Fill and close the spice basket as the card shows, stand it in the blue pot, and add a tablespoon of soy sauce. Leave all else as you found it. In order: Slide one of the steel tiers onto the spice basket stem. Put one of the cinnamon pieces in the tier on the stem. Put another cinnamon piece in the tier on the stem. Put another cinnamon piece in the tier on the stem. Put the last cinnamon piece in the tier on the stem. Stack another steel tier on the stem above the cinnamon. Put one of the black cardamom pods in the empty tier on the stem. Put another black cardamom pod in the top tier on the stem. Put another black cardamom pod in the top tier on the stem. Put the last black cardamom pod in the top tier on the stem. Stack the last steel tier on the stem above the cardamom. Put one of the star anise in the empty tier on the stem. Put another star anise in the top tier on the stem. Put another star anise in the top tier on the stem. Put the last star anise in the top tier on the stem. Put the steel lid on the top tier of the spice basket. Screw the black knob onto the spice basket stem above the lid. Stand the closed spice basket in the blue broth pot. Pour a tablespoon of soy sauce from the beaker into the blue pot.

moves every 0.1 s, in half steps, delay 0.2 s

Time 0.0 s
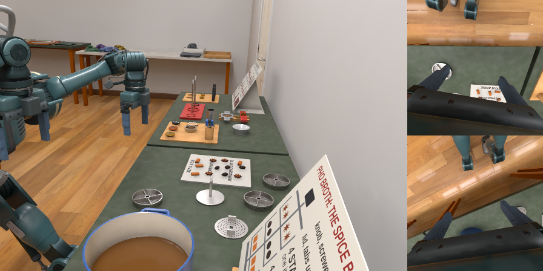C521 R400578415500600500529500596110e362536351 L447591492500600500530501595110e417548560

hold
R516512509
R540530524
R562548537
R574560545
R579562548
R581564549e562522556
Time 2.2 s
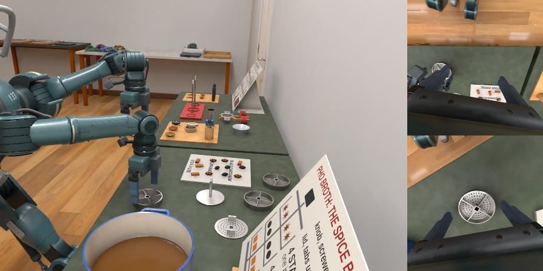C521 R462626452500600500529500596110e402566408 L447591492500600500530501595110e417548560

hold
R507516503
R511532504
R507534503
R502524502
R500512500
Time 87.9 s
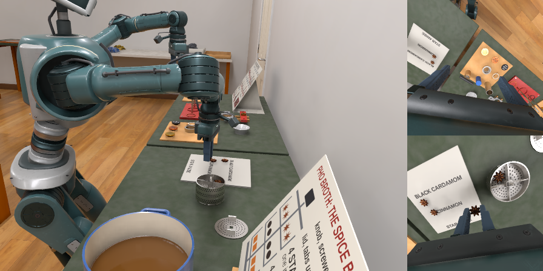C521 R506609480501600501473501404023e496530406 L474560573500600499468501595110e409517610

R502546455498498499500
R509552480
R509540493
R505522498
hold
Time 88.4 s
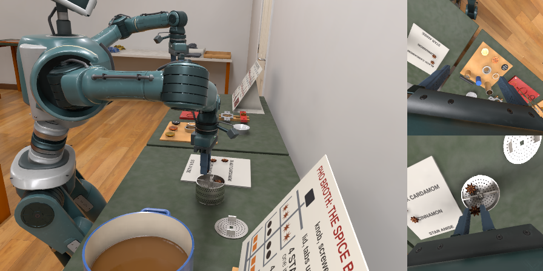C521 R505616466500600500475500403023e493535398 L474560573500600499468501595110e409517610

hold
hold
hold
R500500500500500500510
hold
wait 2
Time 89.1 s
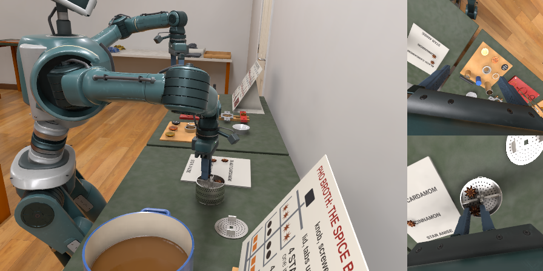C521 R506618466500600500475500403028e493535398 L474560573500600499468501595110e409517610

R498484504e500488504
R492454509e496472498
R497446533500500500505e507472525
R514466569e524486560
R529494595e534498588
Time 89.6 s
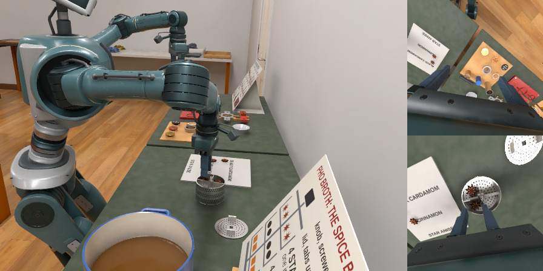C521 R505612468501600500474500403034e493531399 L474560573500600500468500595110e409516610

R535514602501502503500e532508603
R536522600
R537526598
R537530598
R537534596
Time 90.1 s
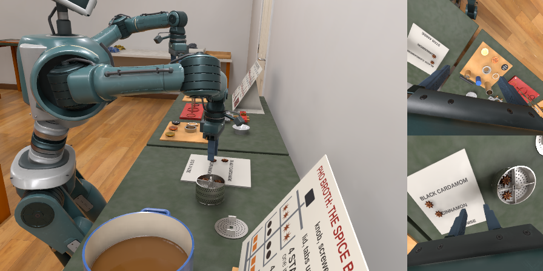C521 R513612492499600500474500404038e501534426 L474560573500600500468500595110e409516610

R536536594
R535538591
R531534576500502500500
R522526555
R513516531
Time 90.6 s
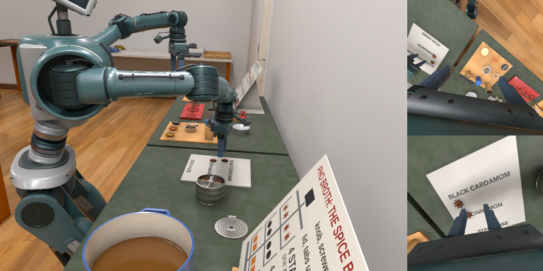C521 R523621518499600500474500404038e499545453 L474560573500600500468500595110e409516610

R506506511
R504502502
hold
hold
hold
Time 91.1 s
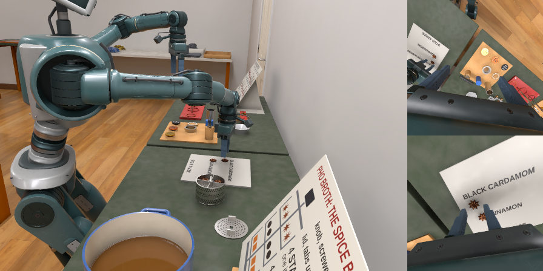C521 R525624524500600500473500404038e497548458 L474559573500600500468500595110e409516610

R504516500501498498500
R506532502
R504536502500498500500
R500526500
R500514500
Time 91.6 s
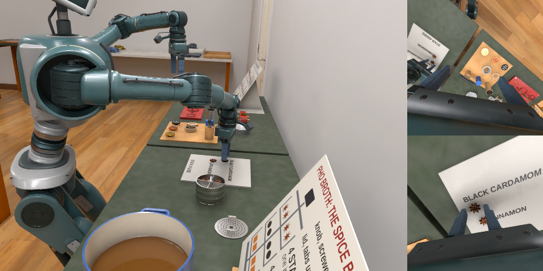C521 R526629524500600500474500403038e496551459 L474560573500600499468501595110e409516610

hold
hold
R500500500500500500482
hold
hold
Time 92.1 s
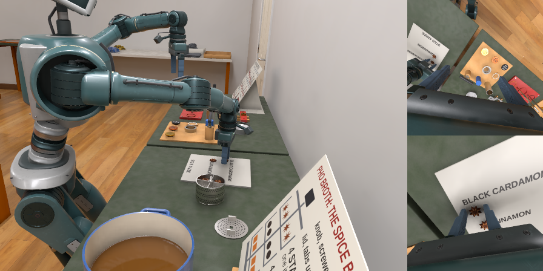C521 R526631524500600500474500403033e496552460 L474560573500600499468501595110e409516610

hold
hold
hold
R499472497500500500496
R498442488
R497430462
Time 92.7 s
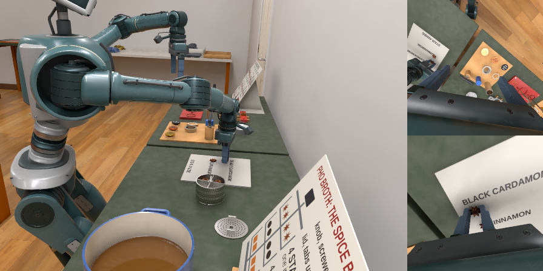C521 R526631524500600500474500403023e497551459 L474560573500600499468501595110e409516610

R491438433
R488450415
R486460405
R486466401
R486470401
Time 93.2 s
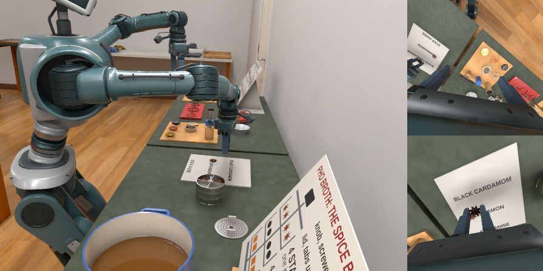C521 R524616511501600501474501403023e501540443 L474560573500600499468501595110e409516610

R487476399498500499500e489470404
R486482396
R486486396
R486490396
R486496396
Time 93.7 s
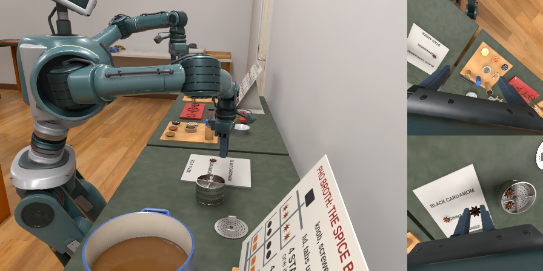C521 R520608482501600500474501403023e498532410 L474560573500600499468501595110e409517610

R484504400
R481526418
R479548441
R483552469e490512483
R489540491e500506500
